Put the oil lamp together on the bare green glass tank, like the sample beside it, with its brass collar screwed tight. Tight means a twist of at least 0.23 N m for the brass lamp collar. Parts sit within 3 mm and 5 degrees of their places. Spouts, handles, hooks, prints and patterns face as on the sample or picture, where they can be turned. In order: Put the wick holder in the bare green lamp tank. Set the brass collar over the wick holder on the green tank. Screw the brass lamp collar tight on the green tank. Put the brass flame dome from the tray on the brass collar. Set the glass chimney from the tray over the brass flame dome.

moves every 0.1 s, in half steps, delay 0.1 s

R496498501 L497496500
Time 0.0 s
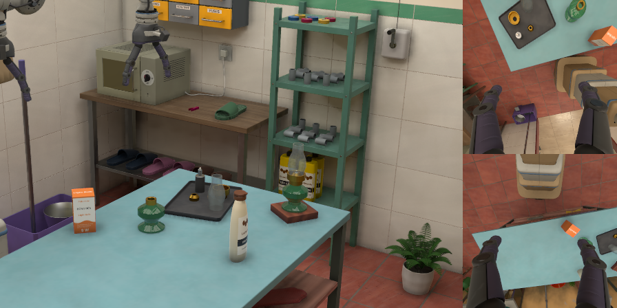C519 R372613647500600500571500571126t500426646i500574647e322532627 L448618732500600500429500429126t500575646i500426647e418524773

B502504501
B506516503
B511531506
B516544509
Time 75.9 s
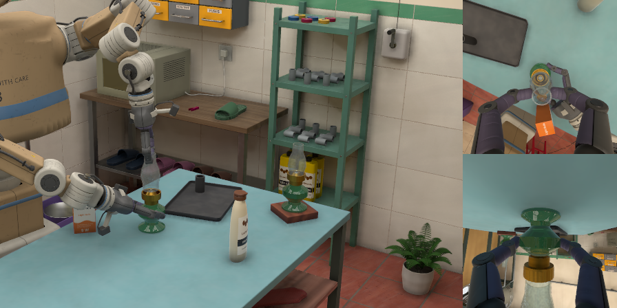C519 R455689667563547562430500571061t500461646i500538646e359627628 L456655668514599500502500400023t500522630i500483630e440570721

hold
L497500503
hold
hold
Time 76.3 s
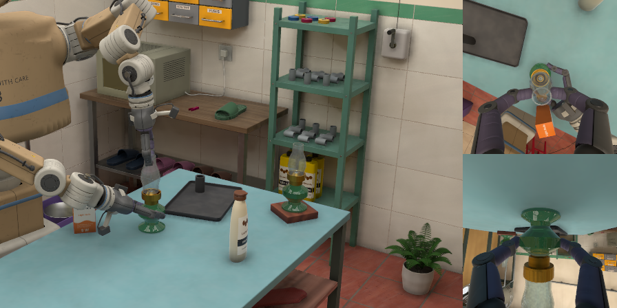C519 R455689667563547562430500571061t500461646i500538646e359627628 L456657668514599500502500400023t500522630i500483630e440571721

hold
L500498503
L501500504
L501504504
L498506504
L497504503
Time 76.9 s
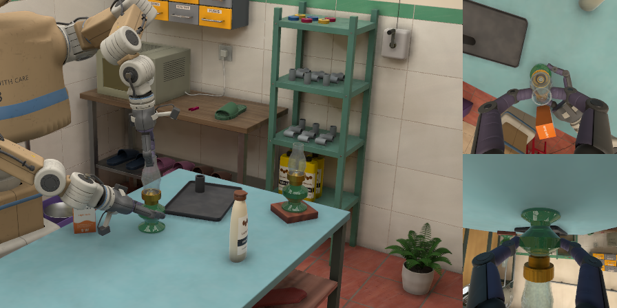C519 R455689667563547562430500571061t500461646i500538646e359627628 L457658669514599500502500400023t500522630i500483630e441572721

hold
hold
hold
L497502503
L497508503
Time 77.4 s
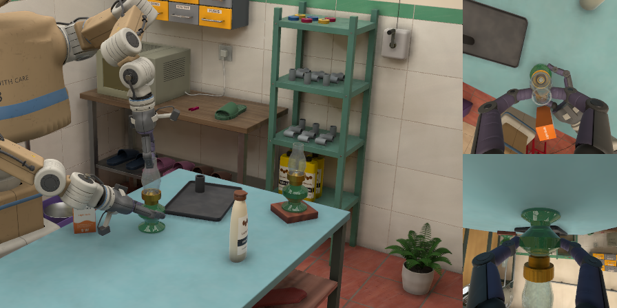C519 R455689667563547562430500571061t500461646i500538646e359627628 L457659669514599500502500400023t500522630i500483630e441572721

L497512503
L497512503
L498510501
L498510501t500480488i500529481
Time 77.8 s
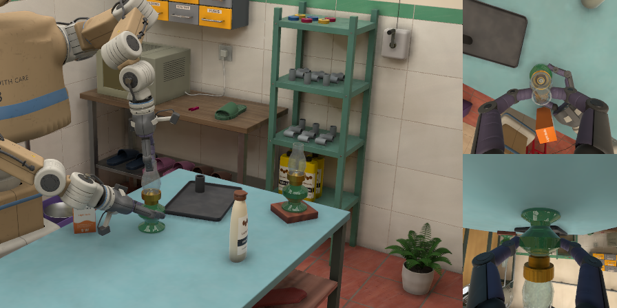C519 R455689667563547562430500571061t500461646i500538646e359627628 L457661669514599500502500400023t500522630i500483630e441573721

L497510503
hold
hold
L498500501
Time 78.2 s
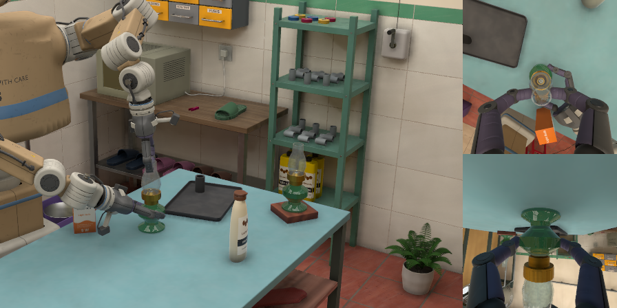C519 R455689667563547562430500571061t500461646i500538646e359627628 L457661669514599500502500400023t500522629i500482630e442574720

L497492503
hold
L497492503
hold
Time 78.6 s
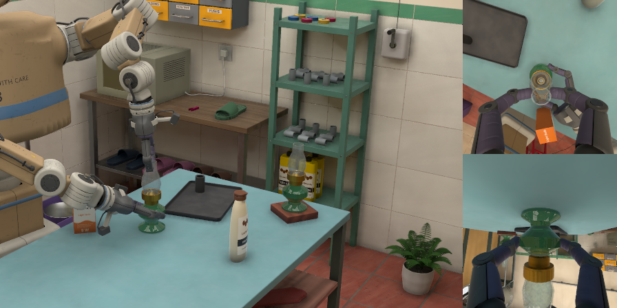C519 R455689667563547562430500571061t500461646i500538646e359627628 L457661669514599500502500400022t500522630i500483631e441574720

hold
L498496501
hold
Rt500519496i500472494 Lt500490495i500517491
